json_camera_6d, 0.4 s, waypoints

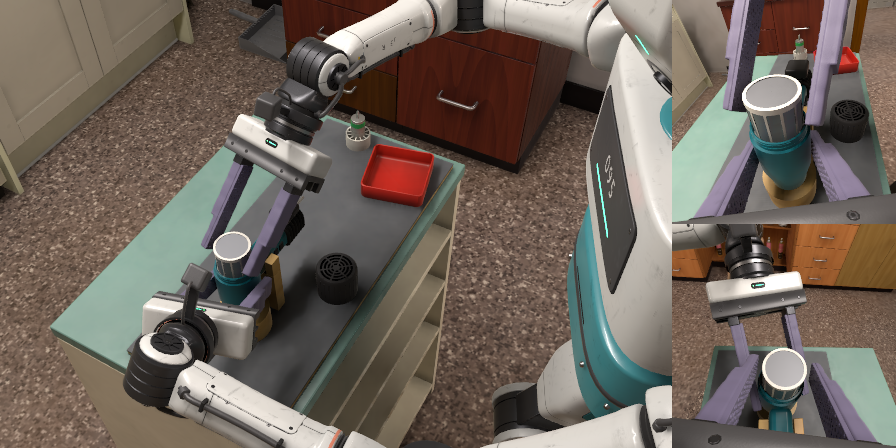R -133 37 994, -43 89 16, -78 -45 43, 62. L -130 80 1047, 21 -27 94, 97 16 -17, 59. Base. Camera 1721, -3 -66 -75
{"right": {"position": [-0.133, 0.037, 0.994], "rotation": [-0.454, -0.058, -0.889, -0.782, -0.453, 0.428], "gripper": 0.062}, "left": {"position": [-0.130, 0.080, 1.047], "rotation": [0.102, -0.948, -0.301, 0.972, 0.160, -0.174], "gripper": 0.059}, "base": [0.000, 0.000, 0.000]}

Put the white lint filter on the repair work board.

{"right": {"position": [-0.134, 0.039, 0.995], "rotation": [-0.453, -0.059, -0.890, -0.781, -0.454, 0.428], "gripper": 0.045}, "left": {"position": [-0.129, 0.081, 1.047], "rotation": [0.102, -0.948, -0.301, 0.971, 0.160, -0.177], "gripper": 0.049}, "base": [0.000, 0.000, 0.000]}
